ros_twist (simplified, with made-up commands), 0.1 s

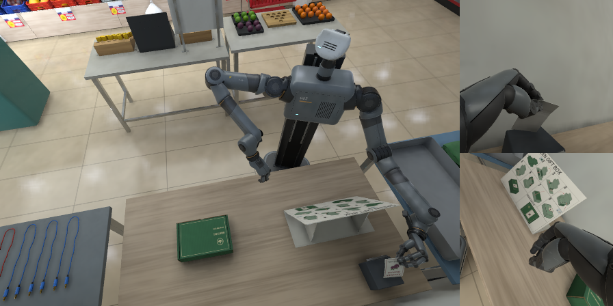R 422 -200 928, 0 0 -100, 58 82 0, 5, tips 17 36 124, 24 57 124, 6 58 125, -14 58 121. L 704 406 954, 62 -71 -33, -70 -32 -64, 0, tips 17 -40 123, 24 -52 125, 6 -53 124, -13 -42 57. Base. Camera 985 -204 1975, -53 -15 -83, -23 97 -4

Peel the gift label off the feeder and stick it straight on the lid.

right_twist: {linear: {x: 0.000, y: 0.000, z: 0.000}, angular: {x: 0.00, y: 0.00, z: 0.00}}
right_gripper: {position: 0.005}
right_thumb: {thumb_x: 0.000, thumb_y: 0.000, thumb_z: 0.000}
right_index: {index_x: 0.000, index_y: 0.000, index_z: 0.000}
right_middle: {middle_x: 0.000, middle_y: 0.000, middle_z: 0.000}
right_ring: {ring_x: 0.000, ring_y: 0.000, ring_z: 0.000}
left_twist: {linear: {x: 0.028, y: 0.042, z: 0.080}, angular: {x: 0.06, y: -0.16, z: -0.01}}
left_gripper: {position: 0.000}
left_thumb: {thumb_x: 0.000, thumb_y: 0.000, thumb_z: 0.000}
left_index: {index_x: 0.000, index_y: 0.000, index_z: 0.000}
left_middle: {middle_x: 0.000, middle_y: 0.000, middle_z: 0.000}
left_ring: {ring_x: 0.000, ring_y: 0.000, ring_z: 0.000}
cmd_vel: {linear: {x: 0.000, y: 0.000}, angular: {z: 0.00}}
